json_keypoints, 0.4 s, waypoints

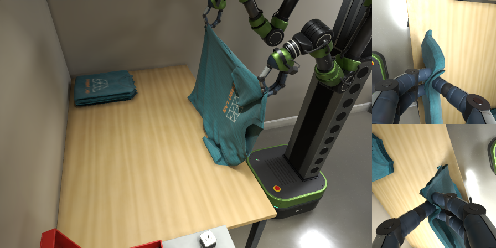R 556 -272 1244, 31 3 -95, -91 30 -29, 0, tips 0 -6 144, 12 4 147, -12 4 146. L 556 312 1212, 31 3 -95, 94 -14 31, 0, tips 0 4 144, 12 -11 146, -12 -10 146. Base. Camera 1057 992 1716, -22 -74 -64, -96 28 1
{"right": {"points": [519.0, -276.0, 1358.1, 565.3, -274.9, 1246.9, 547.1, -268.9, 1241.2], "thumb": [0.0, -6.1, 144.4], "index": [11.5, 4.4, 146.7], "middle": [-11.5, 4.5, 145.5]}, "left": {"points": [518.4, 308.6, 1326.4, 565.5, 310.3, 1215.6, 546.7, 313.2, 1209.4], "thumb": [0.0, 3.9, 143.8], "index": [11.5, -10.5, 146.1], "middle": [-11.5, -10.5, 146.2]}, "base": [0.0, 0.0, 0.000]}

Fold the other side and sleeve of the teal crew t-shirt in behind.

{"right": {"points": [519.4, -276.4, 1358.4, 565.6, -275.4, 1247.2, 547.4, -269.4, 1241.5], "thumb": [0.0, 24.5, 123.7], "index": [11.5, -22.6, 130.2], "middle": [-11.5, -20.0, 131.5]}, "left": {"points": [518.7, 308.7, 1326.7, 565.7, 310.5, 1215.9, 546.9, 313.4, 1209.8], "thumb": [0.0, -25.7, 123.1], "index": [11.5, 14.8, 132.9], "middle": [-11.5, 15.7, 132.5]}, "base": [-58.9, -0.1, 0.000]}
